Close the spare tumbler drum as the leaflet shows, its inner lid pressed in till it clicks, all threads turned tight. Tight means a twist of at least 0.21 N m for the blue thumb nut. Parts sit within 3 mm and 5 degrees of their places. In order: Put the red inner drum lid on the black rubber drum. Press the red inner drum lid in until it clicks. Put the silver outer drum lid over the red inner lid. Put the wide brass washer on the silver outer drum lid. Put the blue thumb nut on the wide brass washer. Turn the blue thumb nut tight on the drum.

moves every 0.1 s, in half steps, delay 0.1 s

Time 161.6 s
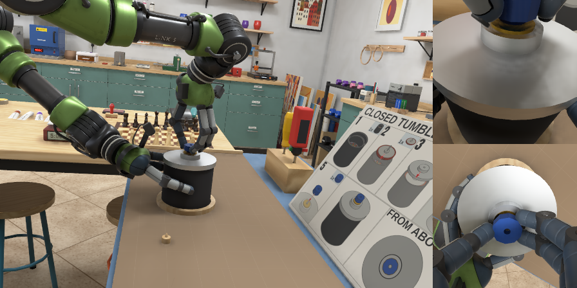C515 R494554438500600499565499424020t500482643i512519646m488518646e433488379 L492574437592534518519500402102t500560645i512440647m488441647e371501457

R500496500502650501500m500492497
R500496500503652499500t500512496i500489497m500490497
R500496500501650498500
R500496500502648497500
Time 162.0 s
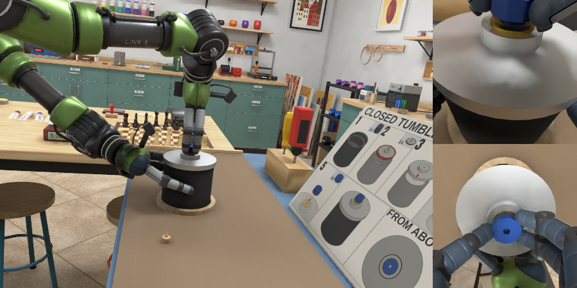C515 R494554438499600498489498401019t500481644i512518646m488517645e421495373 L492574437592534518519500402102t500560645i512440647m488441647e371501457

R501496503504620498500t500509497i500493498m500494498
R499496502504540498500t500503499i500499499m500499499
R497498501504456498500t500499500i500502500m500502500
R497498501501396498500t500498500i500503500m500503500
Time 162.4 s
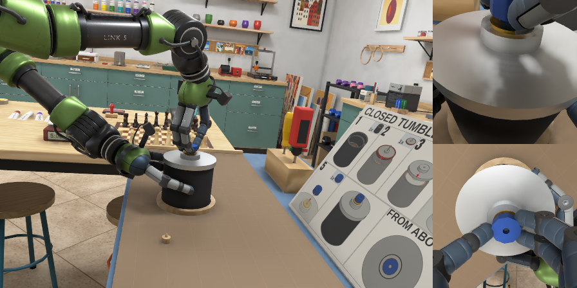C515 R494554438499600499455499411022t500480644i512519646m488518645e417496372 L492574437592534518519500402102t500560645i512440647m488441647e372501457

R497498501501366498500t500498500m500503500
R497498501503354499500
R497496501504350500500
R499496502503350502500t500501499
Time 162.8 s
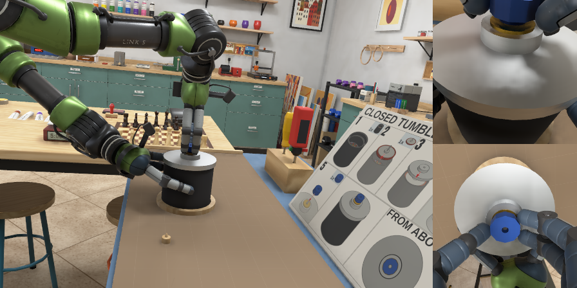C515 R494555437500600499529498404026t500478644i512521646m488521646e426492375 L492574437592534518519500402102t500560645i512440647m488441647e372501457

R499496502503350502500t500498501i500501500m500502501
R498496499501350503500t500501500i500497499m500499500
R497496498501372503500t500506499i500494499m500495499
R497496501501452503500t500513496i500489497m500490497
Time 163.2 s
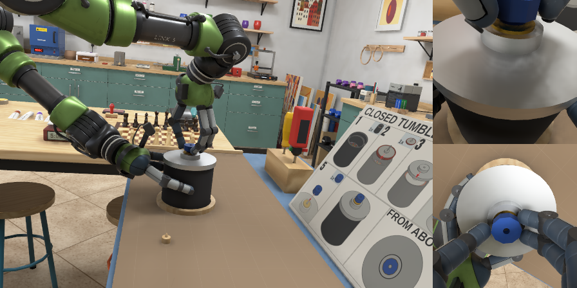C515 R494554437501600500589499455025t500479644i512521646m488520646e438484383 L492574437592534518519500402102t500560645i512440647m488441647e372501457

R497496501499540502500t500516494i500487496m500488496
R499498502499606502500t500510496i500489496m500491497
R499498502500636500500t500510496m500491497
R499498502502646501500t500511496i500489496m500490497
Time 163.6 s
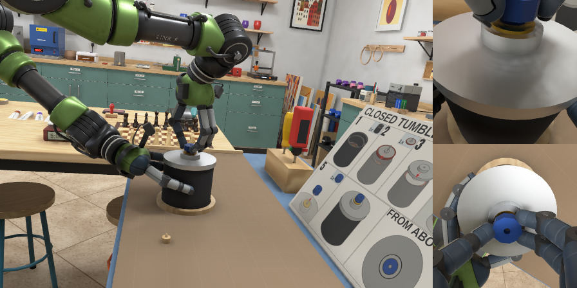C515 R494555438500600499568499427019t500482643i512519645m488518645e433488380 L492574437592534518519500402102t500560645i512440647m488441647e371501457

R499496502503650499500
R500496500503650499500t500513495i500487496m500489496
R500496500503650499500
R502498501501648498500m500490497
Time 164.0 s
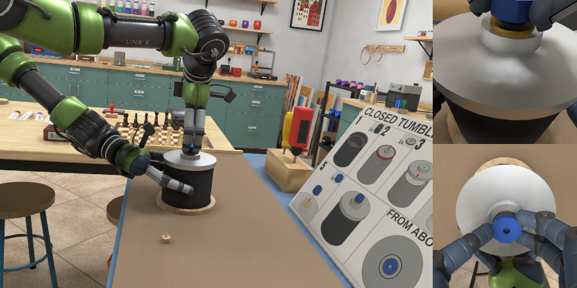C515 R494555438499600499493498400019t500481643i512518645m488517645e421494373 L492574437592534518519500402102t500560645i512440647m488441647e372501457

R502496501502632497500t500510497i500491498m500493498
R499496502502558497500t500504499i500497499m500498499
R497498501504472498500t500499500i500501500m500501500
R497498501501404498500t500498500i500502500m500502500
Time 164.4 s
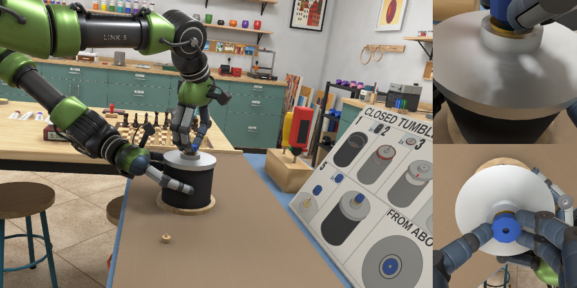C515 R494554438499600499452499412021t500480644i512519646m488518645e417496372 L492574437592534518519500402102t500560645i512440647m488441647e372501457

R497498501501370498500i500503500m500503500
R497498501503356499500
R497498501504350500500
R498496499503350502500
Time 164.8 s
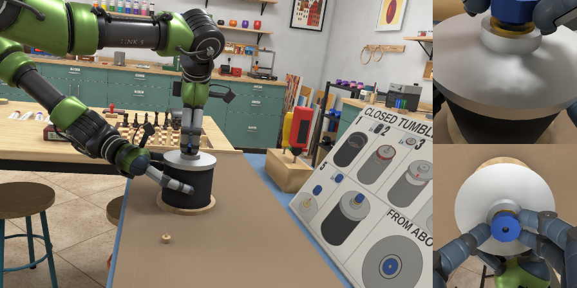C515 R494555438500600499525498403026t500478644i512522646m488520645e425493375 L492574437592534518519500402102t500560645i512440647m488441647e372501457

R498496499503350502500t500499501m500501501
R498496499502350501500t500501500i500497499m500499500
R498496499501360503500t500507498i500493498m500494499
R497496501501432503500t500514495i500488497m500489497
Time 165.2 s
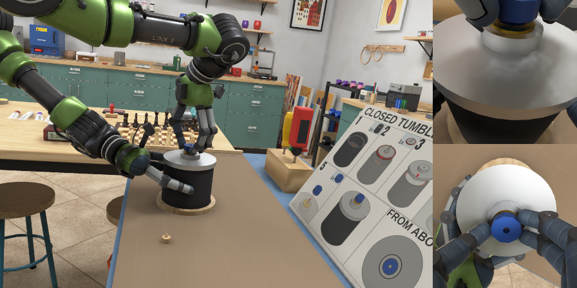C515 R494555437501600500588499452024t500479644i512521646m488520646e437485383 L492574437592534518519500402102t500560645i512440647m488441647e372501457

R496496502501522503500t500515494i500486496m500488496
R499498502499596502500t500513496
R499498502499632502500t500512496
R499496502500646500500m500489497
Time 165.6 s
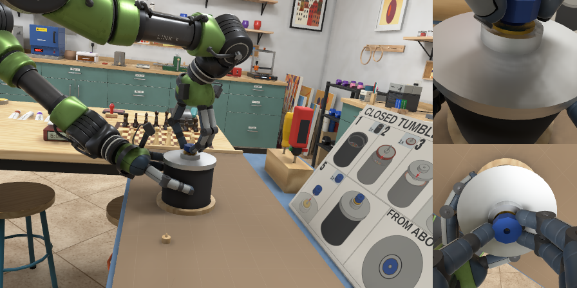C515 R494555438500600499571499430019t500482643i512519646m488517645e434487380 L492574437592534518519500402102t500560645i512440647m488441647e371501457

R499498502502648501500t500513495
R499498502503650499500m500490497
R499498502503650499500t500512496m500491497
R502498501501648498500t500511496i500489497m500492497
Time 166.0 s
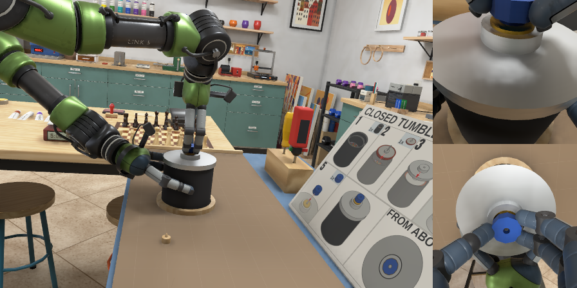C515 R494555438499600499496498400019t500482644i512519646m488517646e422494374 L492574437592534518519500402102t500560645i512440647m488441647e372501457

R502498501502640497500t500509497i500491497m500493497
R499496502502574497500t500504499i500496499m500497499
R497498501502486497500t500500499i500501500m500501500
R497498501501414498500t500499500i500502500m500502500
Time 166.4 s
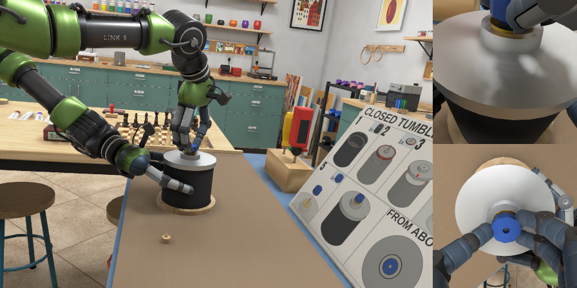C515 R494554438499600500450499413021t500480644i512520646m488517646e416496372 L492574437592534518519500402102t500560645i512440647m488441647e372501457

R497498501501374498500t500498500i500503500m500503500
R497498501503358499500
R497498501504352500500
R498498499503350502500
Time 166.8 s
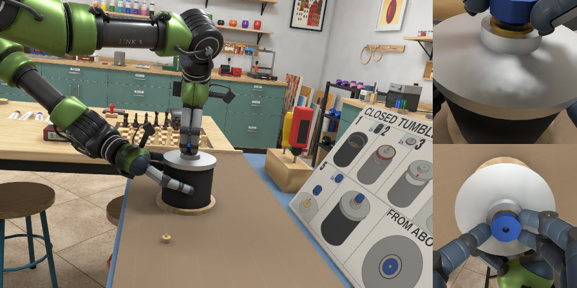C515 R494555438500600499520499402026t500478644i512522646m488520646e425493375 L492574437592534518519500402102t500560645i512440647m488441647e372501457

R498496499503348502500t500499501i500499500m500502501
R498496499502348501500t500500501m500500501
R498496499501350503500t500504499i500495499m500496499
R497496498501384503500t500510497i500492498m500491498
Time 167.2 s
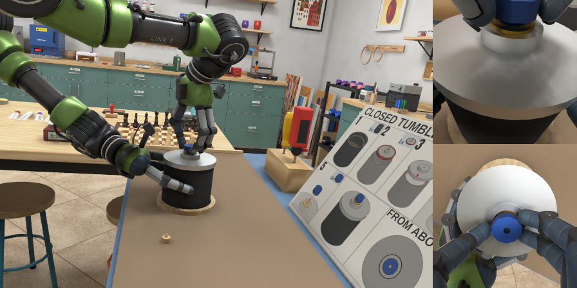C515 R494555438501600500587499450025t500478645i512521646m488520646e437485382 L492574437592534518519500402102t500560645i512440647m488441647e372501457

R497496498498428503500t500499501i500500501m500501501
R497496498m500503501
Rt500495502i500501501m500504501
Rt500498501m500503500
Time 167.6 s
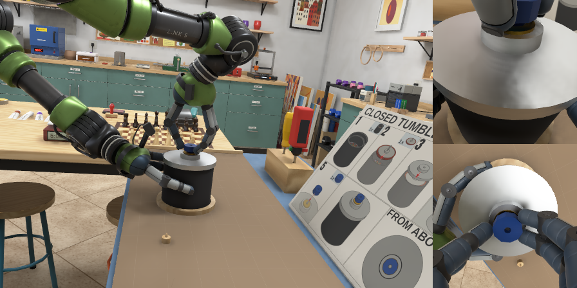C515 R494554437500600500598500479027t500478645i512522647m488521647e441481386 L492574437592534518519500402102t500560645i512440647m488441647e372501457

R498500499500500500500
Rm500500499
Rm500499500
Ri500499499
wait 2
R500500500
hold
Ri500498500
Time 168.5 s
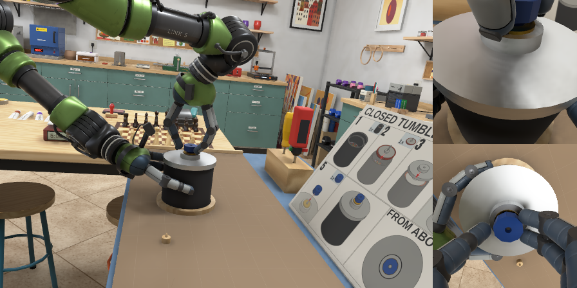C515 R494554437500600500598500479028t500477646i512522646m488522647e441481386 L492574437592534518519500402102t500560645i512440647m488441647e372501457

hold
R498500499
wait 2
R500500500500546500500t500502500m500499500
R500500500500592500500t500507498i500495499m500495499
R500500500500628500500t500513495i500491497m500490497
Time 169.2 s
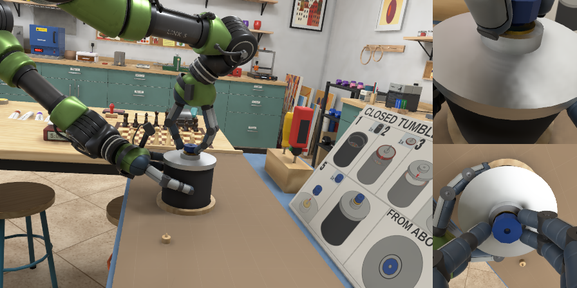C515 R494555438500600500592500460025t500479646i512521647m488521647e439483384 L492574437592534518519500402102t500560645i512440647m488441647e372501457

R497498501500644500500t500518492i500486495m500486495
R499498502502648501500t500515494i500488496m500490496
R499496502503650499500t500515494i500487496m500490496
R500496500503652499500t500516494m500489497
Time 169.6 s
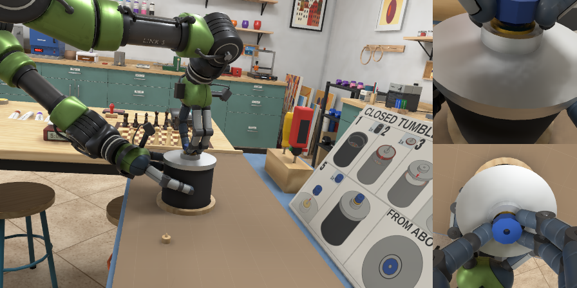C515 R494555438500600498536499407020t500481644i512519646m488517646e428491376 L492574437592534518519500402102t500560645i512440647m488441647e372501457

R500496500503650499500
R502496501504646498500
R502496501504636498500t500514495i500489496m500491497
R500496500502572497500t500506498i500496499m500497499
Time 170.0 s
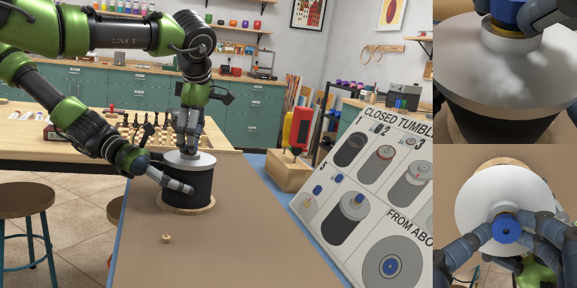C515 R494555438498600499457498410020t500481645i512519646m488517646e417496372 L492574437592534518519500402102t500560645i512440647m488441647e372501457

R498496499502488497500t500499500i500501500m500501500
R498498496501416498500t500498500i500502500m500502500
R498498496501376498500t500498500i500503500m500503500
R498498496503358499500t500497500i500504500m500505500
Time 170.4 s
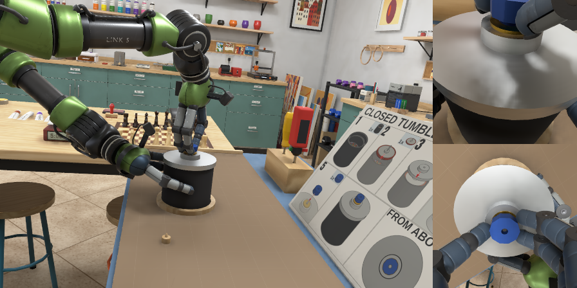C515 R494555437500600499478499402025t500477645i512520646m488518646e419495372 L492574437592534518519500402102t500560645i512440647m488441647e372501457

R497498498503352499500i500504500
R498498496503350502500t500499499
R497496498503350502500t500499500i500500501
R498496496501350503500t500502500i500498500m500498500
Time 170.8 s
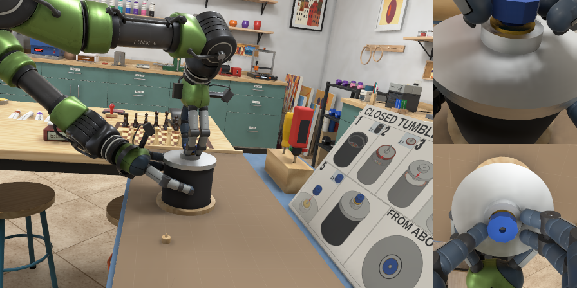C515 R494555437501600499557499418031t500475645i512524646m488522646e430490377 L492574437592534518519500402102t500560645i512440647m488441647e372501457

R497496498501350503500t500507499i500494499m500494499
R496496500501400503500t500507501i500494500m500496501
R495496501501476503500t500504500m500496500
R495498501499546502500t500498501i500501501m500497501
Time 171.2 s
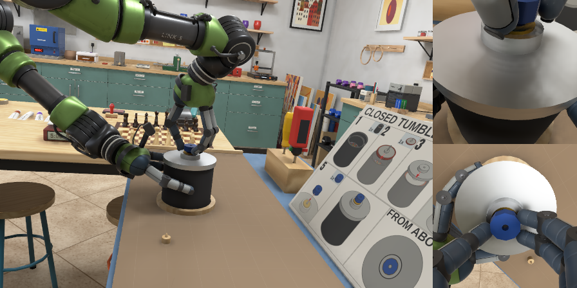C515 R494555437500600501593500464022t500480645i512521647m488518647e438483384 L492574437592534518519500402102t500560645i512440647m488441647e371501457

R495498501499584502500t500503498i500495498m500497499
R494498503500600500500t500511496i500490496m500493497
R495500504500606500500t500518492i500485494m500488494
R497498505500608500500i500485494
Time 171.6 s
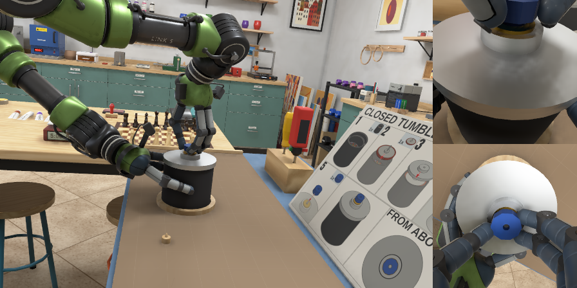C515 R493555437500600499565499424018t500482644i512521647m488514645e432489378 L492574437592534518519500402102t500560645i512440647m488441647e371501457

R497498505502608501500t500516493i500483494m500490496
R500498504503610499500m500491497
R500496504501610498500t500515494m500492498
R500498504501608498500
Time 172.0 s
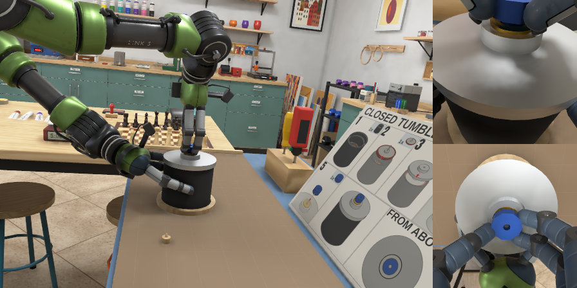C515 R493555438499600499511499401017t500483644i512520646m488513645e423494374 L492574437592534518519500402102t500560645i512440647m488441647e372501457

R502498504501608498500
R502498504501608498500
R502498504501608498500
R503498502502586497500t500507498i500492498m500497499
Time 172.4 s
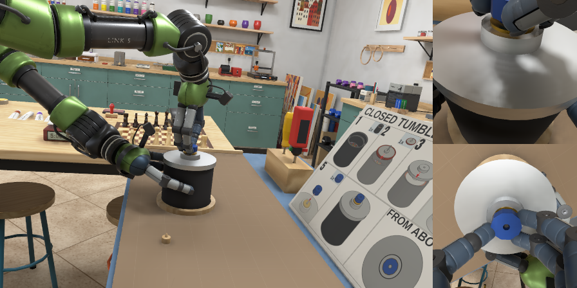C515 R494555438499600499454498411017t500483644i512520646m488512645e417496372 L492574437592534518519500402102t500560645i512440647m488441647e372501457

R502496501502550497500t500500499i500501500m500501500
R500498500502496497500t500498500i500502500m500502500
R499498497501444498500t500498500i500503500m500503500
R500498496500408500500t500497500i500504500m500504500
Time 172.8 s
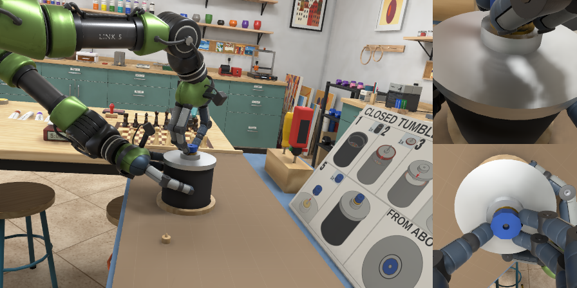C515 R494555439500600500446500416021t500480644i512522647m488514645e415497372 L492574437592534518519500402102t500560645i512440647m488441647e372501457

R501498494500388500500t500495501i500504500m500510501
R500498496503380499500t500493501i500502500m500511501
R500498496503378499500m500508501
R499498497503378499500t500498501m500504501
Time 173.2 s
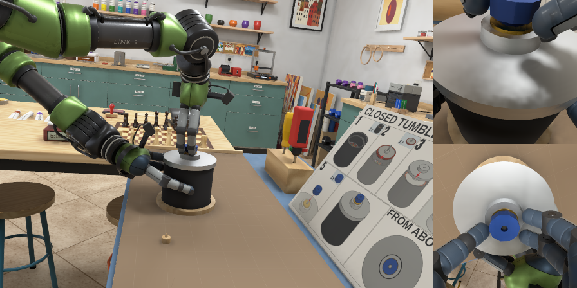C515 R494555437500600499506499400034t500474645i512525647m488524646e422494373 L492574437592534518519500402102t500560645i512440647m488441647e372501457

R499498497502376501500
R499498497502376501500
R499496497501376503500t500501500i500499500m500499500
R499496495501378503500t500503499i500498499m500498499
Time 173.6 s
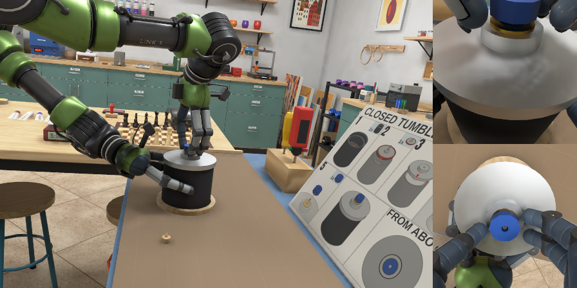C515 R494555437501600500568499427035t500474646i512525647m488526647e432489379 L492574437592534518519500402102t500560645i512440647m488441647e372501457

R498496496501378503500t500509497i500493498m500493498
R497496498501422503500t500505500i500495500m500492500
R496498500501488503500t500503501m500491501
R495498501499548502500t500502501i500502501m500498501
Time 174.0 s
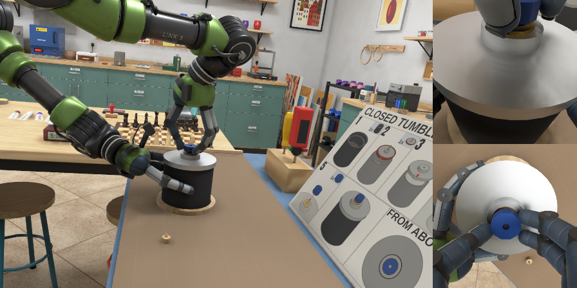C515 R494555436500600500594500465024t500479645i512522647m488519646e439483384 L492574437592534518519500402102t500560645i512440647m488441647e372501457

R495500501500580500500t500504500m500496500
R495500504500594500500t500503499i500497499
R497500505500598500500t500509496i500490497m500492497
R499498506500600500500t500512495i500487496m500491496
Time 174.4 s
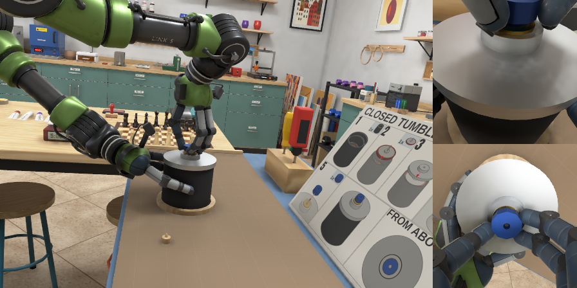C515 R493555437500600499568500427019t500482645i512522647m488515646e432489379 L492574437592534518519500402102t500560645i512440647m488441647e372501457

R499498506502600501500i500488497m500492497
R500498504503600499500t500512495i500487496
R500498504503600499500t500514495i500486496m500493498
R501498505501600498500t500516493i500484495m500492497
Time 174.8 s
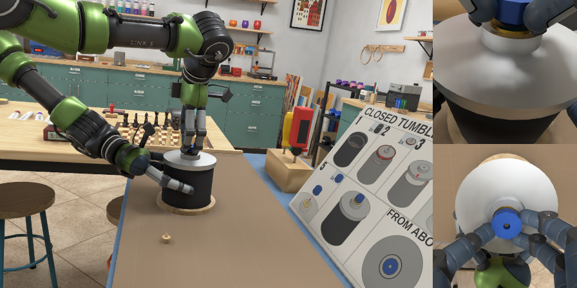C515 R493555438499600499519500402017t500483644i512521646m488512645e424493374 L492574437592534518519500402102t500560645i512440647m488441647e372501457

R502496504501600498500t500517493i500484495m500492497
R502496504501580498500
R501496503501550498500t500516493
R502496501501524498500
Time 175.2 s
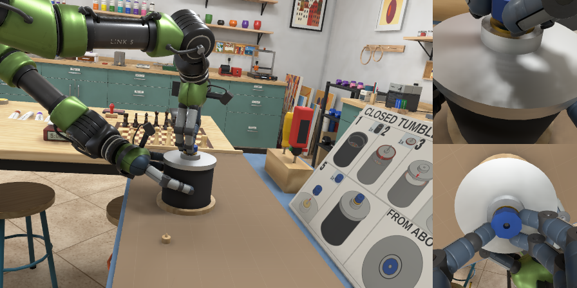C515 R493555439500600500474499403016t500483644i512522647m488511645e418496372 L492574437592534517518500402102t500560645i512440647m488441647e372501457

hold
hold
Ri500482494
hold
R501498498500516500500t500520491i500479492m500490496
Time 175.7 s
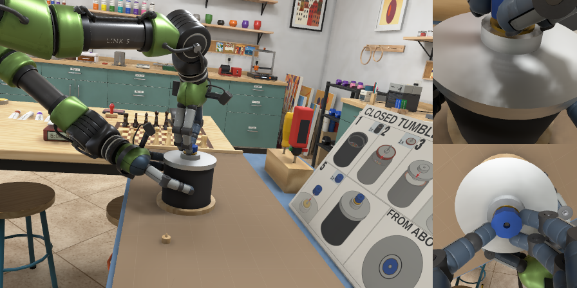C515 R493555439500600500470500405016t500483644i512522647m488511645e418496372 L492574437592534517518500402102t500560645i512440647m488441647e372501457

R503498499500538500500t500521490i500478492m500489496
R504498500500558500500
R504498500501570498500
R504498500501560498500
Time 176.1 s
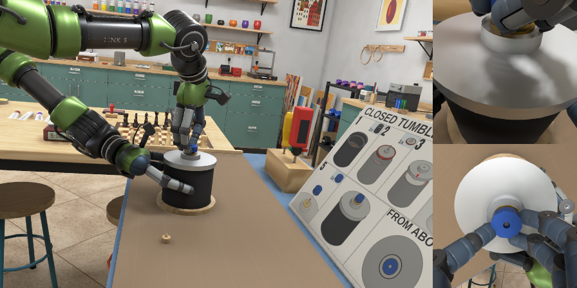C515 R493555439499600500452499412015t500484644i512522647m488510645e416497372 L492574437593534517518500402102t500560645i512440647m488441647e372501457

R504498498501540498500i500477491m500492496 Li500530500m500533500
Ri500476490m500501500
hold
Ri500475490m500504502
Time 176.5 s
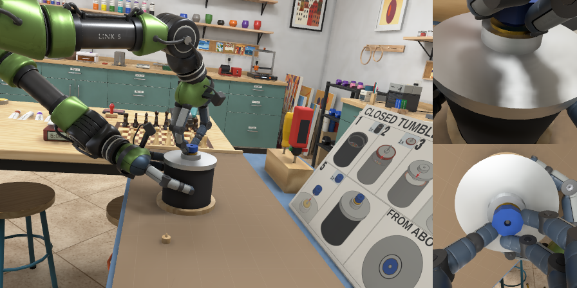C515 R494555440500600501434500425010t500485643i512522647m488502641e415497372 L493574437593534517518501402102t500560645i512440647m488441647e372501457

hold
Rt500517492i500478492m500495498
R501498494498498499500t500509497i500489497m500497498
R501498494498494499500t500499500i500500501m500500499
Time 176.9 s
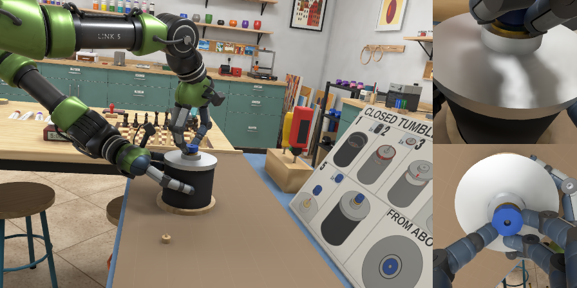C515 R494555440500600501434500425010t500485643i512522647m488503642e415497372 L493574437593534517518500402102t500560645i512440647m488441647e372501457

R500498493500476500500t500498500i500502500m500504501
R501498491500452500500t500500499i500499500m500502501
R501498491500430500500t500501499i500500499m500503501
R501498491500418500500t500498501i500498499m500509504
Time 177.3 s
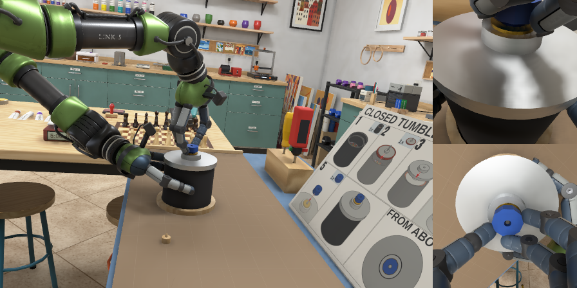C515 R494555439500600500446500416013t500483644i512525647m488502641e416497372 L493574437593534517518500402102t500560645i512440647m488441647e372501457

R503498490500430500500t500501500i500493498m500508505
R504498493500454500500t500511497i500485496m500502503 L494508503499498502500
Rt500520491i500478493m500496500
R504500493t500519490i500478492m500496498
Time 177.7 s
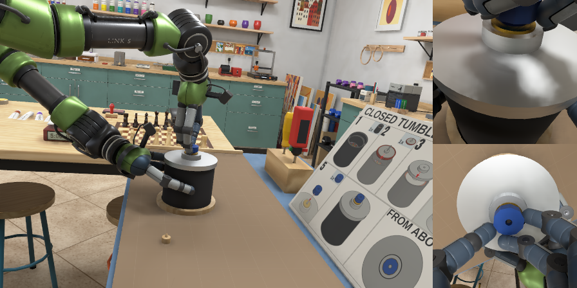C515 R493554439500600500476500403009t500486643i512524647m488498640e419496372 L493574437592534518519500402102t500560645i512441647m488441647e372501457

Rt500519491i500477492m500495498
Rt500518492
R506500494498514499500t500517492m500497499
R506500494498540499500i500478493m500500501
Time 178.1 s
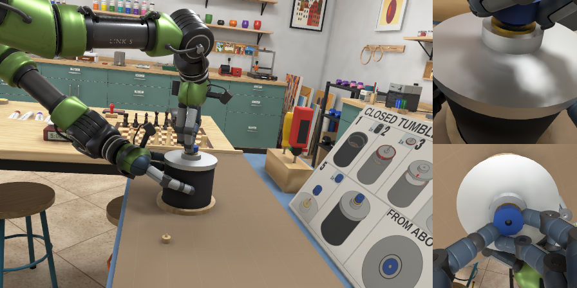C515 R493555439499600500478500402006t500486643i512524647m488495639e419496372 L493574437592534518519500402102t500560645i512441647m488441647e372501457

R508500495498564499500t500516493i500479493m500501501
R508502495501578498500i500480493m500502501
R508500495501568498500t500515493
R507500492501544498500t500514494i500481494
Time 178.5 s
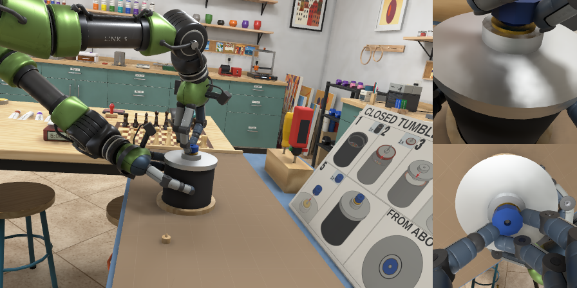C515 R493555439499600500447500415006t500487643i512523647m488497640e416497372 L493574437593534517518501402102t500560645i512441647m488441647e372501457

Rt500512495i500482494 L492508502
hold
Ri500483494
hold
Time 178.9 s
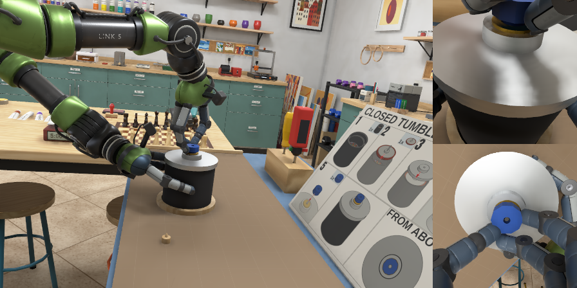C515 R494554439500600501437501423005t500488643i512522647m488498641e415497372 L493574437593534517518501402102t500560645i512441647m488441647e372501457

Rt500510496i500485495m500500501
Rt500505498i500492498
Rt500499500i500500501m500500499
Rt500498500i500502500m500502500
Rt500497500i500503500m500503500
Rt500497500i500504500m500505501
Rt500491501i500508500m500518503
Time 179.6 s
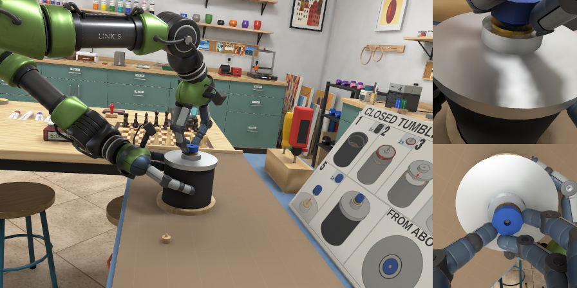C515 R494554439500600501436501423013t500482644i512526647m488500641e415497372 L493574437592534518518500402102t500560645i512441647m488441647e372501457

Rt500487501i500508499m500527504
Rt500487501i500504499m500534505
R499502490t500494501i500499500m500537506
Ri500496500m500536506
